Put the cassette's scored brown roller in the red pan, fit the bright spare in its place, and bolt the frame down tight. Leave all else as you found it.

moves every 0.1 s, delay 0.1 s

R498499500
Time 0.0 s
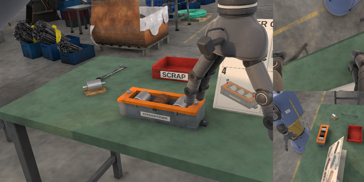C524 R537562364500600500444500583152t500408677i515590678m485590678e513460258

B501503506
B505511521
B508521538
B511528551
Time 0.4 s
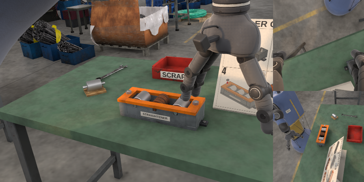C524 R536562373500600501441500580152t500408677i515590678m485590678e515460264

R498498504 B512531556
B511528551
B508520537
B504510520
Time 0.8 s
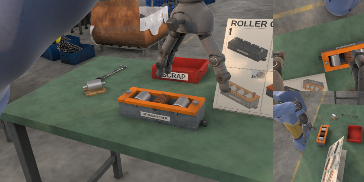C524 R527562412500600499429501571152t500408677i515590678m485590678e523460300

hold
hold
hold
hold
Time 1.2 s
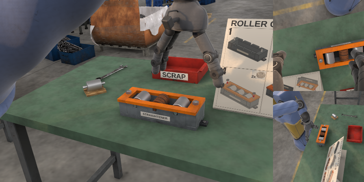C524 R525562415500600500428500569152t500408677i515590678m485590678e524460307

hold
hold
hold
hold
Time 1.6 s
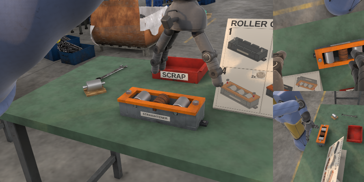C524 R525562416500600500428500569152t500408677i515590678m485590678e524460308

hold
hold
hold
hold
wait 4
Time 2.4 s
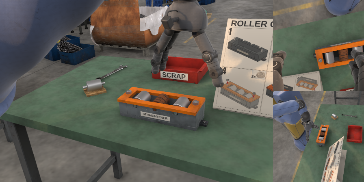C524 R525562416500600500428500569152t500408677i515590678m485590678e524460307

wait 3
R499501501500502500500t500507500i500493500m500493500
R500503503500505500500t500512500i500488500m500488500
R502505505500507500500t500511500i500489500m500489500
R502505506500507500500t500509499i500490499m500490499
R502505506500508500500t500507500i500489500m500489500
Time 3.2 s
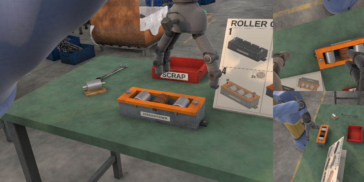C524 R526564417500600500432500573137t500419677i515579679m485579679e525461309

R502506505500508499500t500506500i500489500m500489500
R502506505500508499500t500506500i500488500m500488500
R502506506500508500500t500507500i500489500m500489500
R502506506501508500500t500507500i500489500m500489500
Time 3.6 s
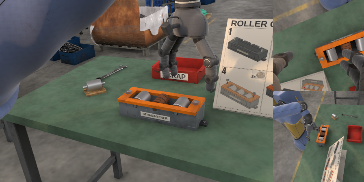C524 R528567419500600499441501581115t500428677i515566678m485566678e526462312

R502506506501508500500t500508500i500488500m500488500e504505504
R502506505500508500500t500509500i500488500m500488500e503503505
R502506506500508500500t500509499i500488495m500488495
R502506506500508499500t500509500i500488489m500488489
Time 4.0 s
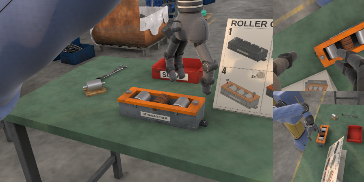C524 R529570422500600500451500587091t500437677i515551678m485551678e528463314

R502506505500508499500t500509500i500487483m500487483
R502506505500508500500t500510499i500489487m500489487
R502506506501508500500t500511492i500490493m500490493
R502506506501508500500t500512487i500490498m500490498
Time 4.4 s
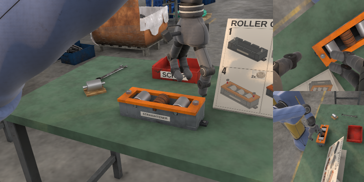C524 R531574424500600499462501593063t500449677i515534662m485534662e529465317

R502506505500507500500t500512484i500488499m500488499
R502506505500506500500t500511489i500495500m500495500
R502506505500506499500t500509495i500495500m500495500
R502506505500507499500t500507499i500497500m500497500e503504505
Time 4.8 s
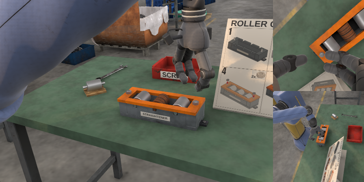C524 R532577427500600500472500596035t500465660i515522660m485522660e531467320

R502506505500508500500t500505500e503504505
R502507505500508500500t500506500e504505505
R501507505500508500500t500506500
R501507505501509500500t500506500
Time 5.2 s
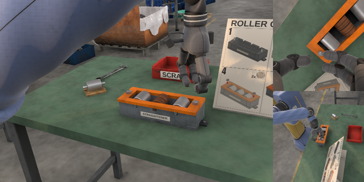C524 R534580429500600500483500599024t500473659i515520660m485520660e532468322

R501507504501510500500t500501500i500499500m500499500
R500506502500508500500t500503498i500496499m500496499
R499503501500506499500t500501499i500499500m500499500
R499501501t500505498i500497499m500497499
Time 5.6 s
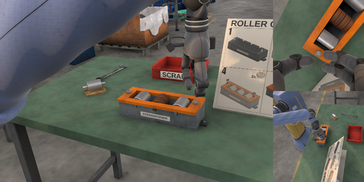C524 R535584431499600500496500600018t500478658i515518660m485518660e534470324

Rt500501501i500502501m500502501
hold
hold
Ri500501500m500501500
hold
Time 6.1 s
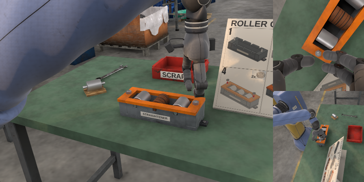C524 R535584431500600500499500600016t500480658i515519660m485519660e534471324

R497497500
hold
hold
R498498500
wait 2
R499500500i500499500m500499500
R499502500500501500500
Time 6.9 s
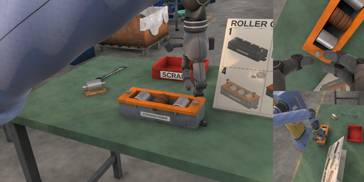C524 R534584431500600500498500600017t500480658i515519660m485519660e534471324

R499503500500502500500
R498503500500502500500t500501500
R498504500500502500500
R498504500500502500500
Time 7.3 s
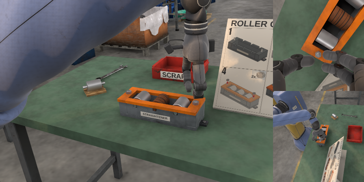C524 R534585431500600500501500600016t500480659i515518660m485518660e534471324

R499504500500502500500
R499503500e501502501
R499504499500502500500e501502500
R498504499
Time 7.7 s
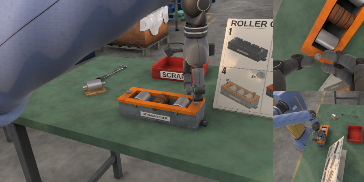C524 R534588431500600500503500600015t500481658i515518660m485518660e535472325

R498504500500502500500
R498503501
R499503501
R499504500500501500500
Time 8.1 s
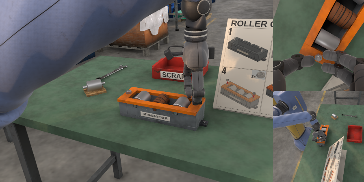C524 R534590431500600500506500600015t500481658i515518660m485518660e535473325

R499504499
R498504500
R498504500
R499504500
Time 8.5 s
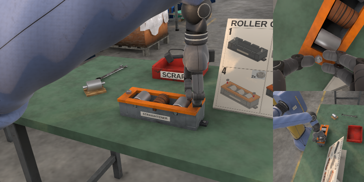C524 R534592431500600500507500600015t500481658i515518660m485518660e536475326

R499504500
R499504500
R499498500
hold
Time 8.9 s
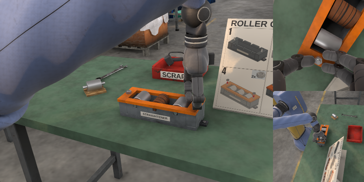C524 R534594431500600500507500600015t500481658i515518660m485518660e537476326

hold
R498499500
hold
hold
R498498499500498499500t500499500i500498500m500498500
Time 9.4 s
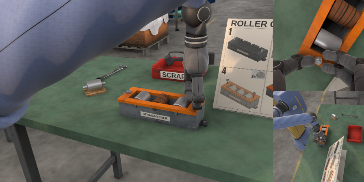C524 R534594431500600500507500600015t500481658i515518660m485518660e537476326

R497497499500497499500i500495500m500495500
R497497499500496500500
R498498500500494500500i500495500m500495500
R499499500500487500500i500495500m500500499
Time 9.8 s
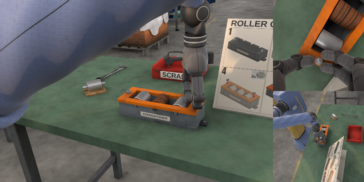C524 R534593431500600500502500600012t500480658i515514660m485515660e537475326

R499499500500479500500i500495500m500501500
R499498500500467500500i500495500m500501500e498496500
R499498500500458500500t500503499i500500499m500498499
R499498500500453500500t500505499i500499499m500495499e496493501
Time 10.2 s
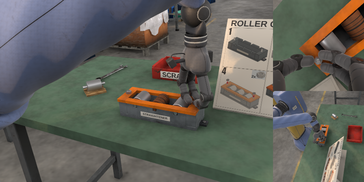C524 R534593431500600500465500594009t500480658i515508660m485515660e536474326

R499499500500451500500t500506498i500498498m500494498
R499498501501452500500t500503499i500499499m500497499e496493502
R499499502501452500500
R499500502500452499500e496493504
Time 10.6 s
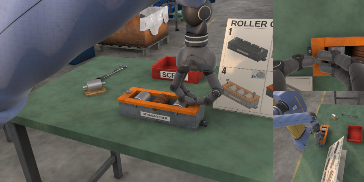C524 R535593430500600500412500548004t500483658i515507658m485511659e534471327

R498500501500451499500
R498499502500450500500e495492504
R498499502500449500500
R497499503501450500500e495492505
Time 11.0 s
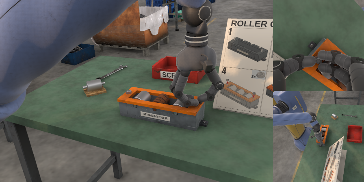C524 R535593431500600500403500478004t500483657i515508658m485510659e532467328

R497499503501449500500t500503500m500499500
R496499503501449499500
R496499503500450499500e494491507
R495499503500449500500e493489508
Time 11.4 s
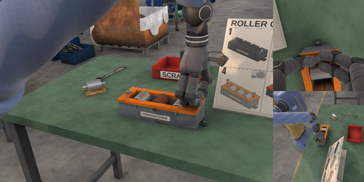C524 R535593431500600500443500418003t500484658i515509659m485511659e529463329

R495499503500449500500e493491507
R494500502500449500500e494493505
R494500501500451500500i500497500e497496503
R494500501500451500500m500497499e500499501
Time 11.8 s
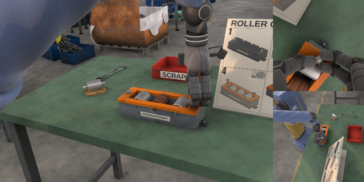C524 R535593431500600500514500401004t500485658i515510659m485511660e526458332

R494500500501452500500t500502499i500496499e502502500
R495500500501451500500t500501499i500496499e503503499
R495500500500451500500e503504500
R495500500500452500500e502504501
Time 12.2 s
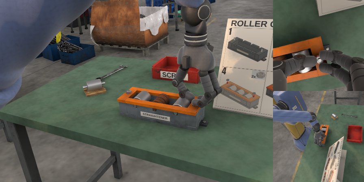C524 R534593431500600500575500434003t500485657i515511660m485512660e525457332

R495500500500452500500t500501500i500495499e502503500
R496501500500451500500e503503500
R496501500500455500500e503504500
R496501500500472500500m500496499e503504500
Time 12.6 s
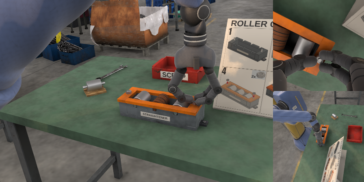C524 R534593431500600500600500499003t500485658i515510660m485512660e525457332

R496501501500489500500t500502499i500495498m500495499
Rm500495498
Rt500503498
Ri500495498
R497501501500502500500t500501499i500498499m500498499e506508499
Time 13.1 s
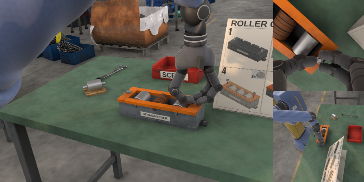C524 R534593431500600500599500516003t500485658i515510660m485512660e525457331

R498501501500504500500t500497501i500504500m500503500e510513498
R498501501500505500500t500495501i500508500m500506500e511515497
R498500501500504500500t500495501i500510501m500507501e510514497
R498499501500505500500m500506501e510514497
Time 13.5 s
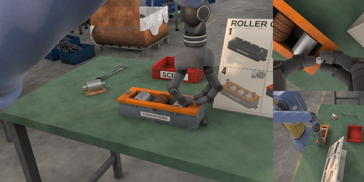C524 R534593431500600500599500512010t500482658i515514660m485515659e527460330

R499499501500507500500i500503500e511516496
R499500500500514500500m500501500e516524493
R499499500500523500500e519531492
R499499500500535500500m500499500
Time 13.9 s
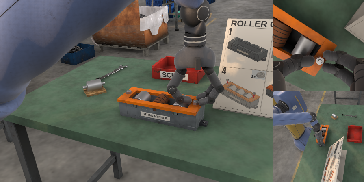C524 R534593431500600500600500496017t500480658i515519660m485519660e532467328

R499499500500544500500
R499498500499549500500
R499498500499549500500e506510499
R499499500500550500500
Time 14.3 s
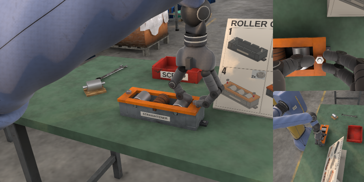C524 R534593431500600500577500437016t500480658i515519660m485519660e536475326

R499499500500549500500e505509498
R500499500500549500500
R500498500500549500500e504508499
R499499499500549500500
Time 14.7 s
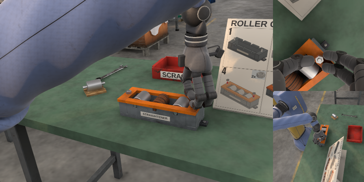C524 R535593431500600500515500401016t500480658i515519660m485518660e538478326

R498498499500548500500e502505499
R498499499499547500500e500500501
R499499500499546500500
R499498500500547500500e503506499
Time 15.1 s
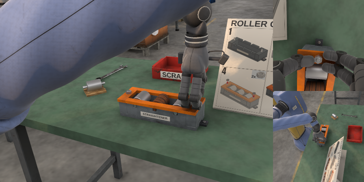C524 R535594431500600500448500415016t500480658i515519660m485518660e539479325

R499499499500548500500
R498499498500549500500
R498499499500550500500e504509499
R498498500500550500500
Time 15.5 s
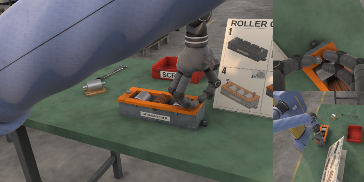C524 R535594431500600501405500469017t500480659i515519660m485518660e540482324

R498498500499549500500e503507500
R498499499499549500500
R498499500500550500500e503507499
R498499500500549500500
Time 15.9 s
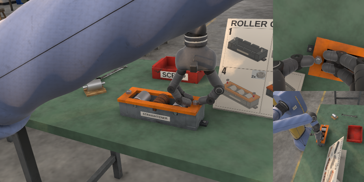C524 R535593430500600500408500540016t500480659i515519660m485518660e541484324

R497498500500549500500
R497499500500549500500e503508499
R498499500500550500500
R498498501500550500500e503506500
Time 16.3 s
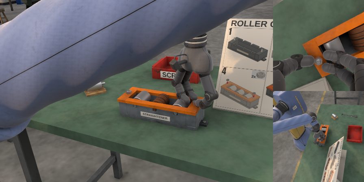C524 R534594430500600500457500590016t500480659i515519660m485518660e542487324

R498499501500550500500
R498499500500549500500e503507499
R499499500500549500500
R499498501500546500500e502506500
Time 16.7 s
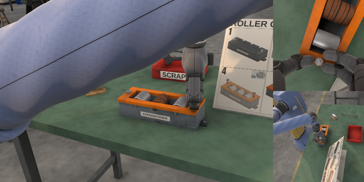C524 R534594431500600500529500596016t500480659i515519660m485518660e543489324

R498499501500529500500
R498498500500511500500
hold
hold
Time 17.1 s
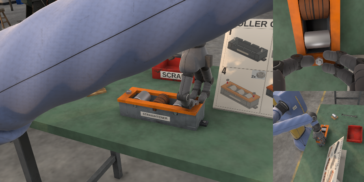C524 R534593431500600500560500580016t500480659i515519660m485518660e543490324

R499499500500498500500t500504500i500496500m500496500e499497500
R499499501500497500500t500505500i500495500m500495500e497493501
R498498501500496500500i500495500m500495500e496490501
R498498500500494500500t500499500i500495500m500498500e497492500
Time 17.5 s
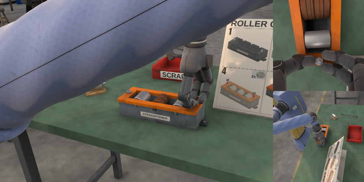C524 R534594431500600500558500581010t500483659i515515660m485515660e543488324

R498498500500487500500i500495500m500500499
R498499500500478500500i500495500m500500499
R499499500500466500500i500495500e499498498
R499499499500456500500t500502499i500500499m500498499
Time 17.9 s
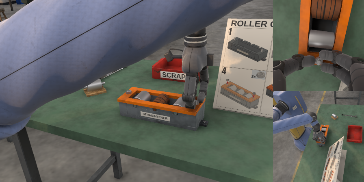C524 R534593431500600500537500593009t500482659i515510660m485516660e542485325

R498498499500451499500t500504499i500500499m500496499e497494500
R499498499501450500500t500506497i500499498m500495498
R499498500501450500500e497495500
R500499500500450500500t500506497i500498499m500495498
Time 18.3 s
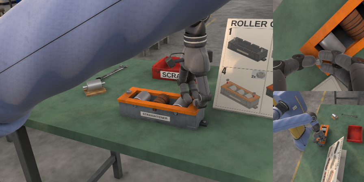C524 R534593430500600500467500594006t500483659i515508659m485514660e540483324

R500499501500451499500
R500499501500450500500e498495501
R499498501500451500500
R499498501500451500500
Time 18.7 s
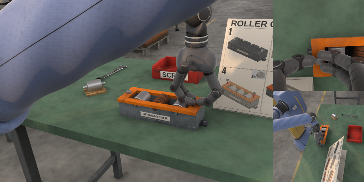C524 R535593430500600500412500548006t500483659i515507658m485514660e539480324

R499499502500453499500
R499499502500454499500
R498498502500452500500
R498498502500451500500
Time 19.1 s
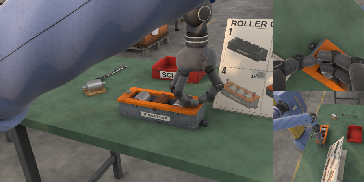C524 R535593430500600500402500481005t500483659i515507658m485514660e538479325

R498499502501451500500e497495501
R498499502501451500500
R497499501500450499500
R497499501500450499500e497494503
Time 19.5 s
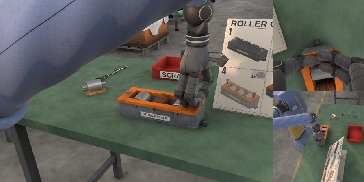C524 R535593431500600500439500421004t500484658i515507658m485513660e537476325

R497499501500451500500
R497499501500450500500e496493503
R497500501500450500500i500498500
R497500501500451500500e497494502
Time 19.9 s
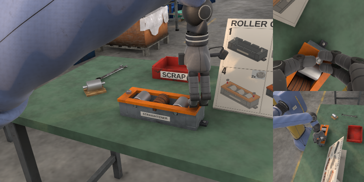C524 R535593431500600500508500400004t500484658i515508658m485513660e535473327

R497500501501450500500
R497500500501450499500e496493502
R497500500500450499500
R497500500500450500500e495492504
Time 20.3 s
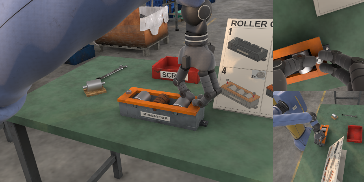C524 R535593431500600500572500431004t500484658i515508658m485513660e533469327

R497500501500451500500
R498500500500450500500
R498500501500454500500e496494503
R498500501500470500500
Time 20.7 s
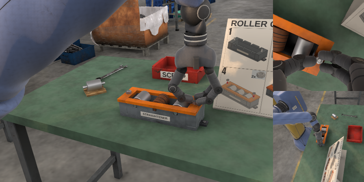C524 R534593431500600500600500496004t500485658i515508658m485513660e531465329

hold
R498500501500498500500
hold
hold
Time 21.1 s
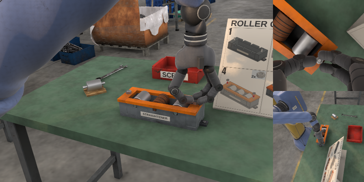C524 R534593431500600500599500514004t500485658i515508658m485513660e529463329

R499498500500500500500
hold
hold
hold
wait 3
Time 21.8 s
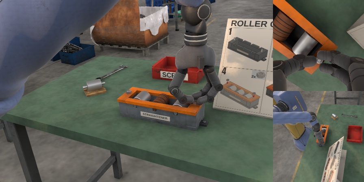C524 R534593431500600500599500514003t500485658i515506658m485513660e529463329

hold
Rt500505498i500499500m500496499
R498500501500502500500t500504499i500501501m500497499e505507499
R498501501500504500500t500500499i500506501m500501499e508512498
R498501501500504500500t500496500i500511502m500505500e509514498
R499501501500504500500t500495500i500512502m500505500e509514498
R499500501500505500500t500495501i500509502m500506502e509514497
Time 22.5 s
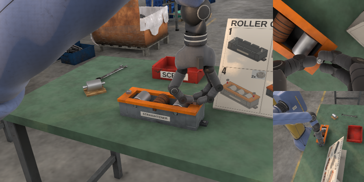C524 R534593431500600500599500510006t500484658i515511659m485514659e531466328

R498499500500507500500i500504500m500504501e510516497
R498498500500514500500t500499500i500501500m500501500e511519496
R499498500500523500500
R500499500500535500500
